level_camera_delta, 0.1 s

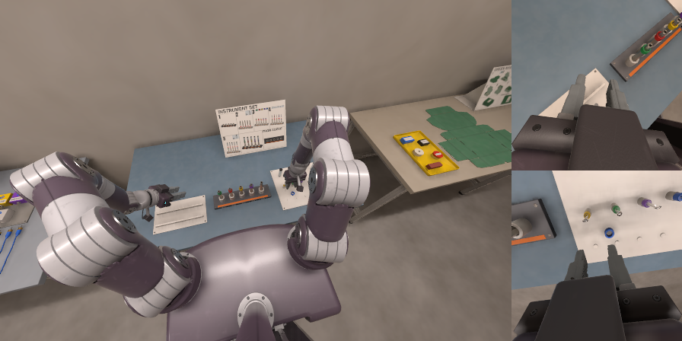R 183 782 414, -1 100 0, 97 1 23, 33. L -350 711 340, 41 74 54, 80 -1 -60, 34. Base. Camera 890, 0 84 54, 100 0 0

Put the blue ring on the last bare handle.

R526537500500500499500 L500500500 B500500500
